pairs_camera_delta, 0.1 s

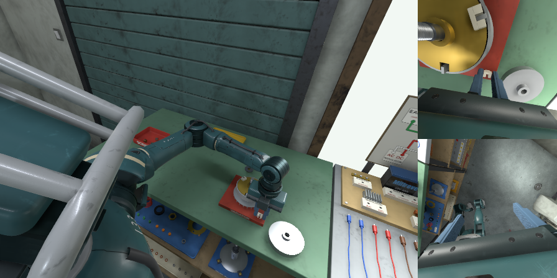R 193 334 82, -4 81 58, 17 58 -80, 110. L 176 256 680, -5 81 58, 87 31 -37, 19. Base. Camera 633, 4 -81 -58

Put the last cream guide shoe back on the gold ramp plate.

R: position x=+0 y=+0 z=+0 | L: position x=+0 y=+0 z=+0 rotation rx=-0.1 ry=+0.0 rz=-0.1 grip=-19 | base forward=+0 left=+0 turn_left=+0.0
